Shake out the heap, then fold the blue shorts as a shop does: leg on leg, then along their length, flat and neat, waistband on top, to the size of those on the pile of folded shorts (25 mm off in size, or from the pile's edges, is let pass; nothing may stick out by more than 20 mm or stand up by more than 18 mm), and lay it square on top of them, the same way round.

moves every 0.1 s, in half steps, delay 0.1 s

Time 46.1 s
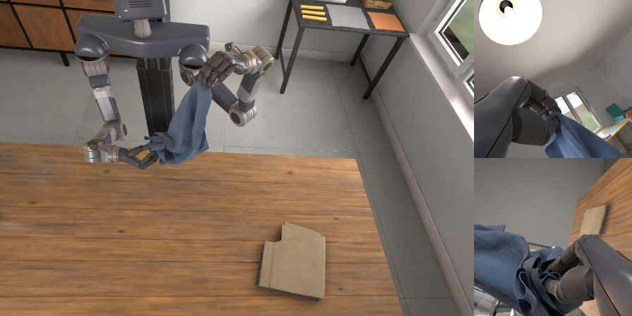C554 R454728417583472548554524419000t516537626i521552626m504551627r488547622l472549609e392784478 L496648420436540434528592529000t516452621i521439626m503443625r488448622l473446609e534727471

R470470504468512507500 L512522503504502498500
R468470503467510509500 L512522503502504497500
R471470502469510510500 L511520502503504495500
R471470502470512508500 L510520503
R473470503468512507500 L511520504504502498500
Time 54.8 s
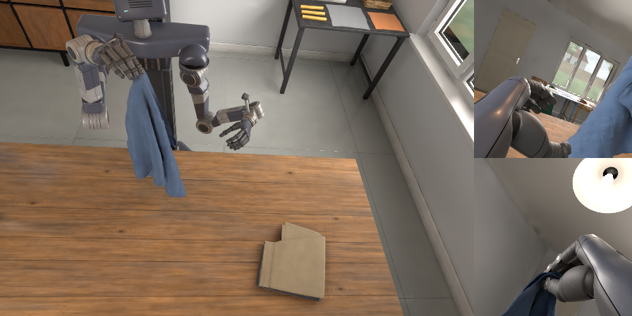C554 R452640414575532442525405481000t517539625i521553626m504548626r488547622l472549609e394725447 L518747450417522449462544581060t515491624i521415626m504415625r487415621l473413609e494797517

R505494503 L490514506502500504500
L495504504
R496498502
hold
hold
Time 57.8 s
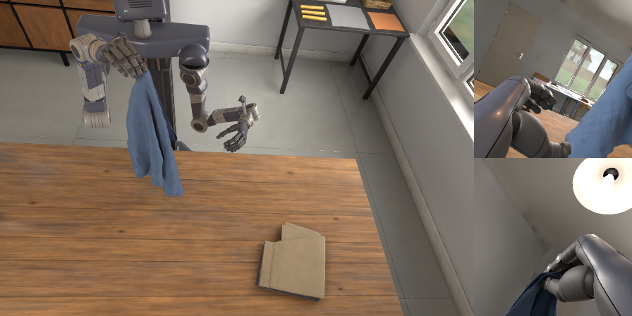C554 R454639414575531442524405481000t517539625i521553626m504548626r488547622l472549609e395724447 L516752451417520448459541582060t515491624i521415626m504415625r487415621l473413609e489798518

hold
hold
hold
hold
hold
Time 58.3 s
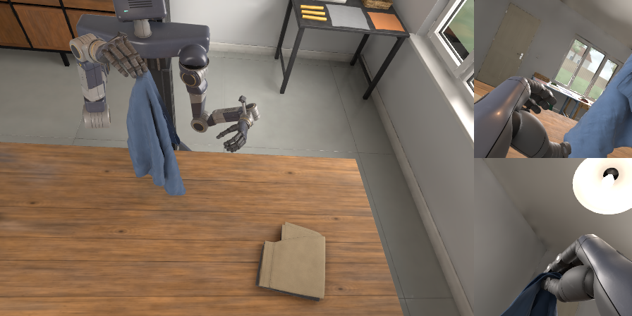C554 R454639414575531442524405481000t517539625i521553626m504548626r488547622l472549609e395724447 L516752451417520448459541582060t515491624i521415626m504415625r487415621l473413609e489798518

hold
hold
hold
hold
hold
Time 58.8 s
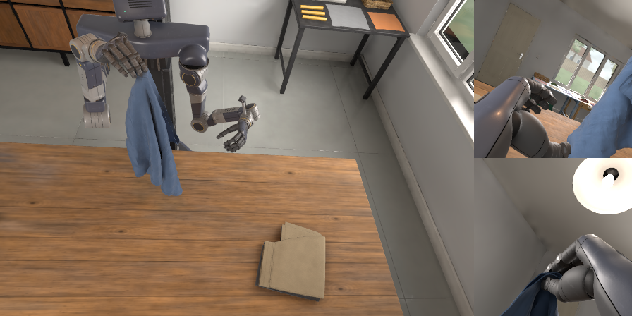C554 R454639414575531442524405481000t517539625i521553626m504548626r488547622l472549609e395724447 L516752451417520448459541582060t515491624i521415626m504415625r487415621l473413609e489798518

hold
hold
hold
hold
hold
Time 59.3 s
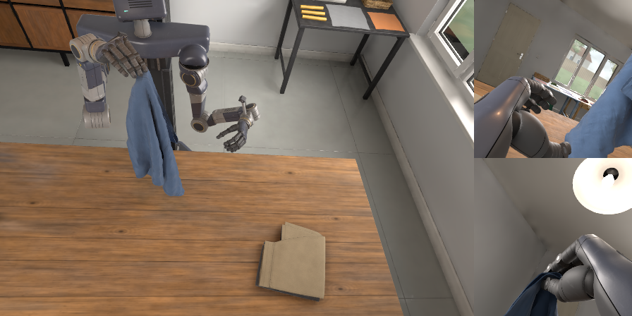C554 R454639414575531442524405481000t517539625i521553626m504548626r488547622l472549609e395724447 L516752451417520448459541582060t515491624i521415626m504415625r487415621l473413609e489798518

hold
hold
hold
hold
hold
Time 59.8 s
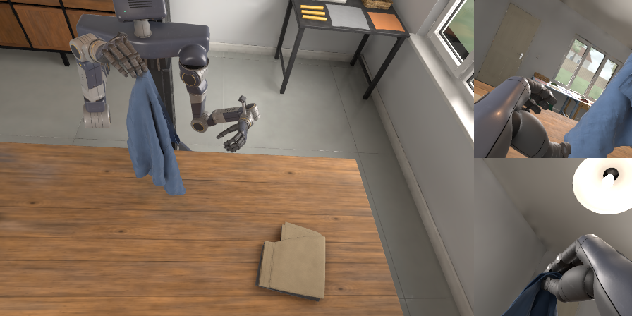C554 R454639414575531442524405481000t517539625i521553626m504548626r488547622l472549609e395724447 L516752451417520448459541582060t515491624i521415626m504415625r487415621l473413609e489798518

hold
hold
hold
hold
hold
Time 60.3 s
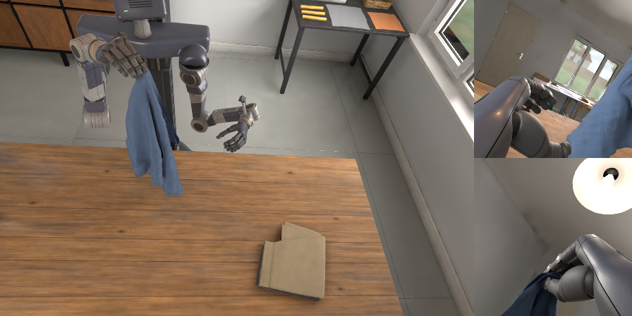C554 R454639414575531442524405481000t517539625i521553626m504548626r488547622l472549609e395724447 L516752451417520448459541582060t515491624i521415626m504415625r487415621l473413609e489798518

hold
hold
hold
hold
hold
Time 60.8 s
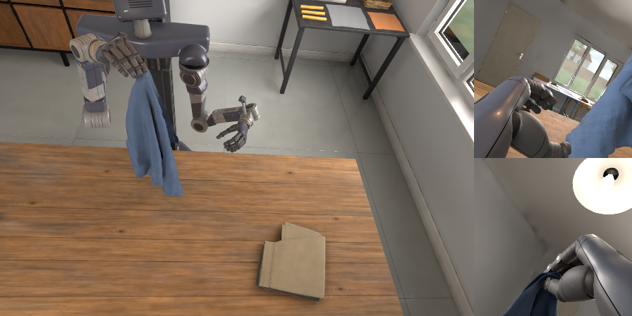C554 R454639414575531442524405481000t517539625i521553626m504548626r488547622l472549609e395724447 L516752451417520448459541582060t515491624i521415626m504415625r487415621l473413609e489798518

hold
hold
hold
hold
hold
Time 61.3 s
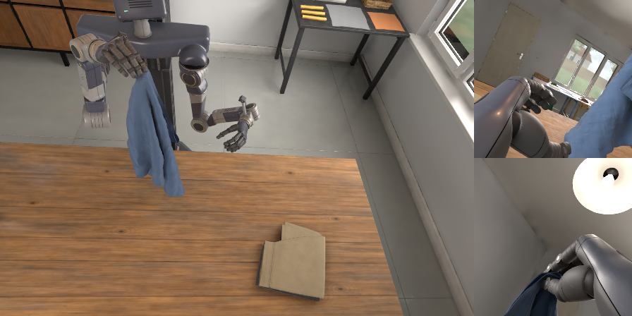C554 R454639414575531442524405481000t517539625i521553626m504548626r488547622l472549609e395724447 L516752451417520448459541582060t515491624i521415626m504415625r487415621l473413609e489798518

hold
hold
hold
hold
hold
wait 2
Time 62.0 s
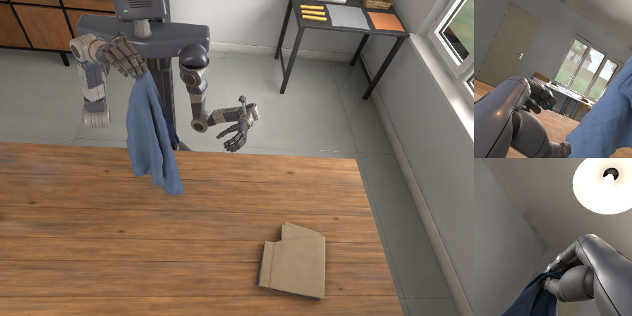C554 R454639414575531442524405481000t517539625i521553626m504548626r488547622l472549609e395724447 L516752451417520448459541582060t515491624i521415626m504415625r487415621l473413609e489798518

hold
hold
hold
hold
hold
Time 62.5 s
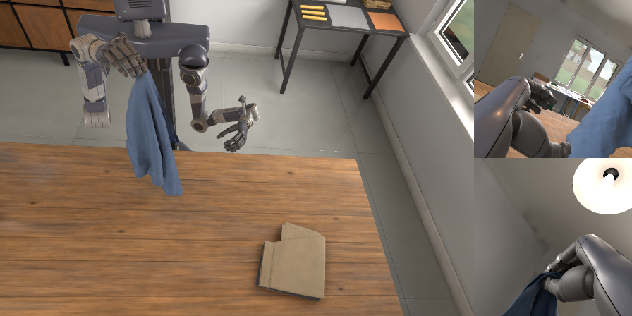C554 R454639414575531442524405481000t517539625i521553626m504548626r488547622l472549609e395724447 L516752451417520448459541582060t515491624i521415626m504415625r487415621l473413609e489798518

hold
hold
hold
hold
hold
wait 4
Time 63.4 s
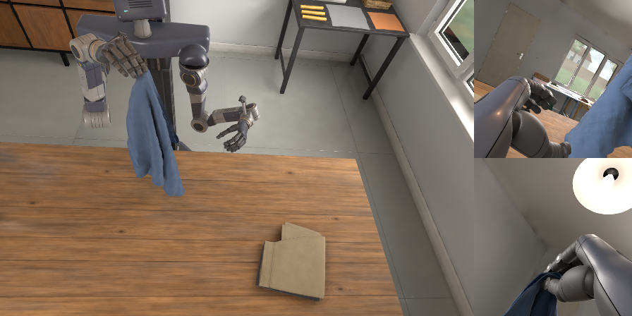C554 R454639414575531442524405481000t517539625i521553626m504548626r488547622l472549609e395724447 L516752451417520448459541582060t515491624i521415626m504415625r487415621l473413609e489798518

hold
hold
hold
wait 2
L494494494501504503500t500495500i500504500m500504500r500504500l500503500
L491490483504508505500m500505500r500505500l500504500
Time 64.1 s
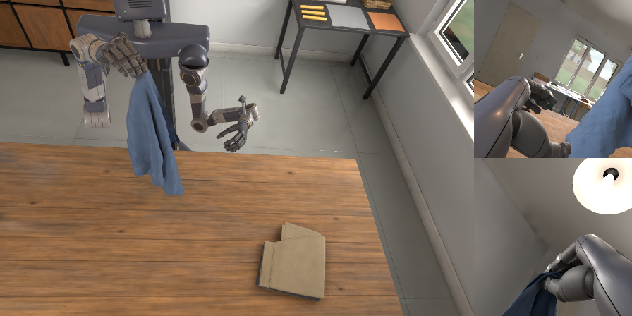C554 R454639414575531442524405481000t517539625i521553626m504548626r488547622l472549609e395724447 L516752451417520449459540582060t515491624i521415626m504416625r487415621l473413609e489798518

L490484473507512508500i500504500l500504500
L487482467507516511500t500496500m500501500
L483480462506520513500t501488499i500506499m500503499
L480476459508522514500t500497500i500502500m500502500
L480476459510522515500t500502500i501500500m500501500e539486481
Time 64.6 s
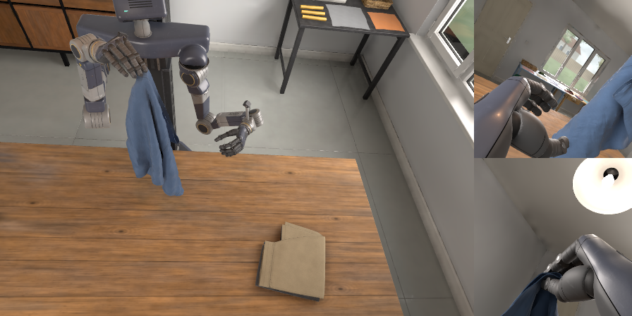C554 R454639414575531442524405481000t517539625i521553626m504548626r488547622l472549609e395724447 L513747443408514463469531590044t515481624i521422625m504421625r487420621l473418609e497797514

L479478460510522515500i500498500m500499500
L477478464507520516500m500499500
L477476464507520516500
L478478466510522515500
L477478468510522515500
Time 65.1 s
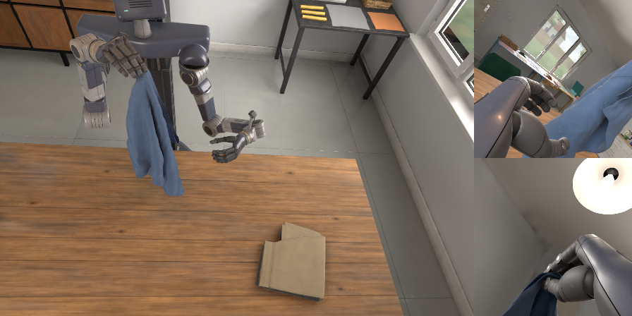C554 R454639414575531442524405481000t517539625i521553626m504548626r488547622l472549609e395724447 L507741432401503484485520597049t515485624i521421625m504421625r487420621l473418609e506792508

L476480470508522514500
L475480472508522514500
L474480473510522515500
L473480475510522515500
L474480478507520516500
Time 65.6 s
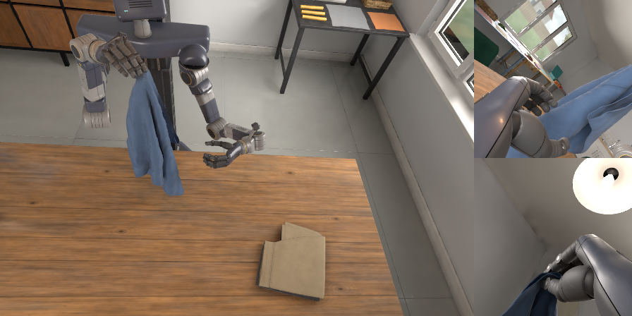C554 R454639414575531442524405481000t517539625i521553626m504548626r488547622l472549609e395724447 L500735424401489506505510599049t515485624i521421625m504421625r487420621l473418609e511788499

L471480479507520516500
L464480482510522515500
L456482488510522515500
L452484495508520514500
L453486498507518511500
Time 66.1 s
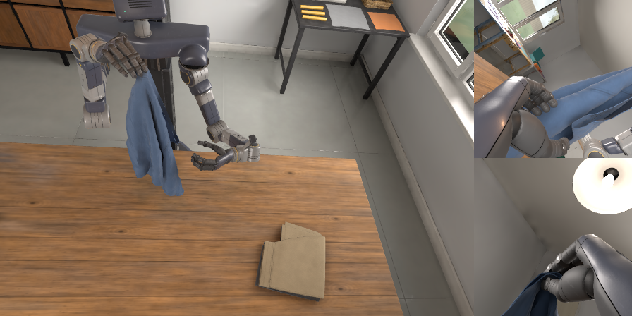C554 R454639414575531442524405481000t517539625i521553626m504548626r488547622l472549609e395724447 L491730420407474525524504597049t515485624i521421625m504421625r487420621l473418609e511784492

L461488500507514508500
L471490502503510506500
L485494503
L494498503
hold
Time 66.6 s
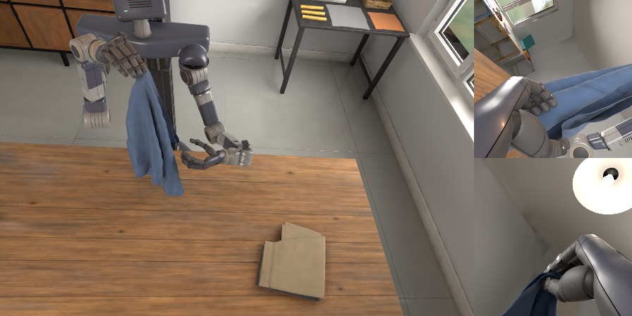C554 R454639414575531442524405481000t517539625i521553626m504548626r488547622l472549609e395724447 L484727420411467532534502594049t515485624i521421625m504421625r487420621l473418609e509785490

hold
hold
L491496504
L483494506
L472490509
L465486512500500500500
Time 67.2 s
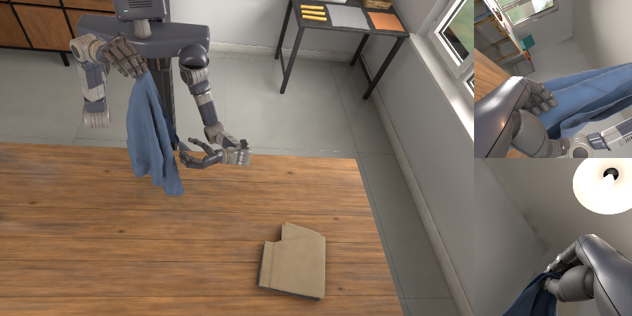C554 R454639414575531442524405481000t517539625i521553626m504548626r488547622l472549609e395724447 L482727420411467532533502594049t515485624i521421625m504421625r487420621l473418609e508785490

L460486514
L457486515
L458486513
L463488513e496506507
L471490511
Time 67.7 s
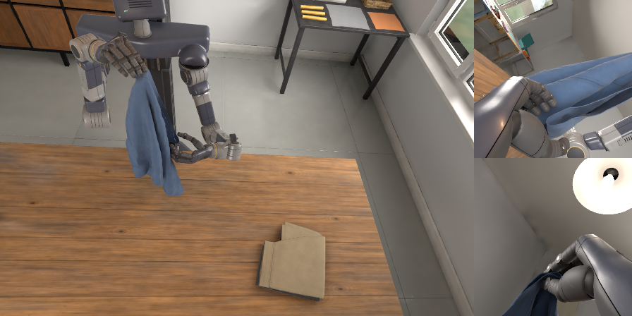C554 R454639414575531442524405481000t517539625i521553626m504548626r488547622l472549609e395724447 L471723423411467532533502594049t515485624i521421625m504421625r487420621l473418609e504788492

L482492508
L488494505
hold
hold
hold
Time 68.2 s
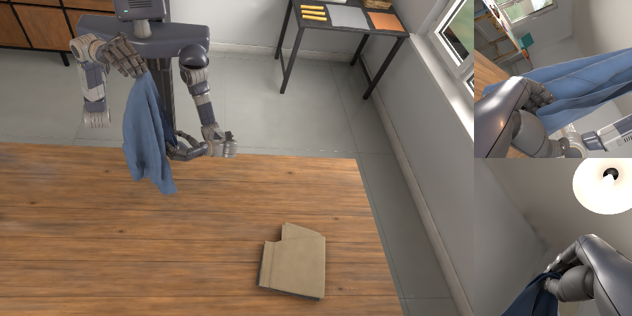C554 R454639414575531442524405481000t517539625i521553626m504548626r488547622l472549609e395724447 L468722424411467532533502594049t515485624i521421625m504421625r487420621l473418609e504788493

hold
hold
hold
hold
hold
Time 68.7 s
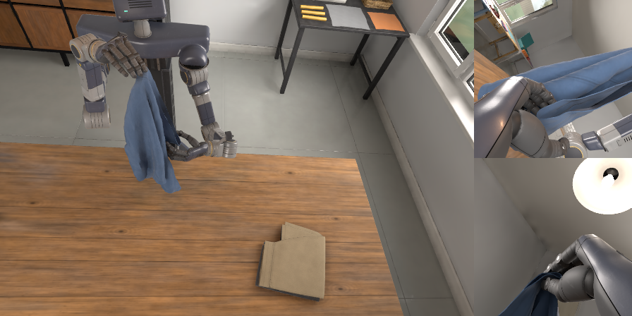C554 R454639414575531442524405481000t517539625i521553626m504548626r488547622l472549609e395724447 L468722424411467532533502594049t515485624i521421625m504421625r487420621l473418609e504788493

hold
hold
hold
hold
hold
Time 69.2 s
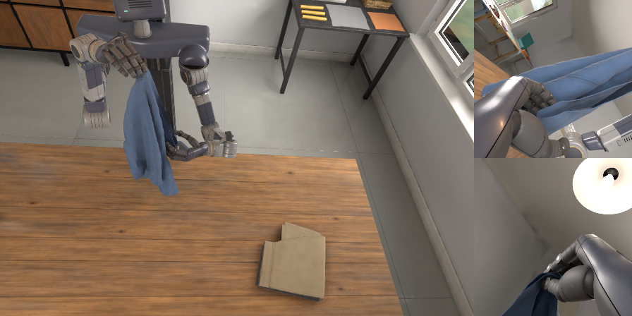C554 R454639414575531442524405481000t517539625i521553626m504548626r488547622l472549609e395724447 L468722424411467532533502594049t515485624i521421625m504421625r487420621l473418609e504788493

hold
hold
hold
hold
hold
